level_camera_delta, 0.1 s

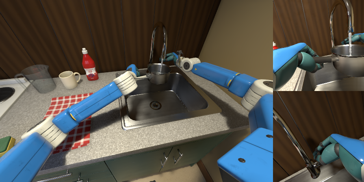R 174 329 715, -84 36 40, 40 -9 91, 0, tips 13 39 122, 22 45 122, 3 61 127. L 19 338 512, 44 73 52, 36 38 -85, 0, tips 15 -41 123, 20 -49 125, 5 -47 122. Base. Head -12 41. Camera 456, 0 66 75, 100 0 0

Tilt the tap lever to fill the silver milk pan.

R504506497497500499500t508517493i498493497m502483491 L501498499501500498500t508480492i499521489m499502499 B500500500 E501500
